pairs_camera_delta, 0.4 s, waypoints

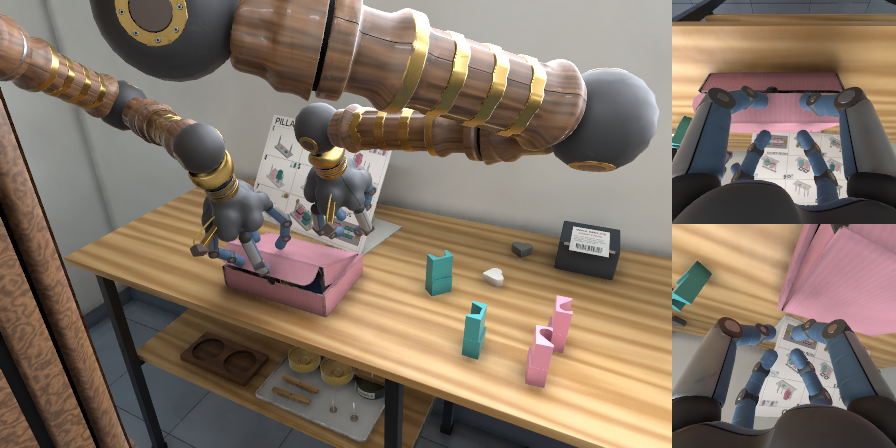R 28 -5 1013, 20 54 81, -62 -58 54, 36, tips 0 -29 178, 28 0 177, 0 27 177, -28 0 177. L -160 56 983, 23 64 74, -92 39 -6, 67, tips 0 43 179, 44 1 179, 0 -44 179, -43 0 179. Base. Camera 1425, -4 -88 -47

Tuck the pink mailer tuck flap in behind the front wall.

R: position x=-10 y=-18 z=+36 rotation rx=-1.6 ry=+14.6 rz=+26.2 grip=-15 thumb thumb_x=+0 thumb_y=+8 thumb_z=-2 index index_x=-10 index_y=+0 index_z=-2 middle middle_x=+0 middle_y=-11 middle_z=-2 ring ring_x=+10 ring_y=+0 ring_z=-2 | L: position x=+0 y=+0 z=+0 rotation rx=+0.0 ry=+0.0 rz=+0.0 grip=+1 thumb thumb_x=+0 thumb_y=-1 thumb_z=+0 index index_x=+1 index_y=+0 index_z=+1 middle middle_x=+0 middle_y=+0 middle_z=+0 ring ring_x=+1 ring_y=+0 ring_z=+0 | base forward=+0 left=+0 turn_left=+0.0
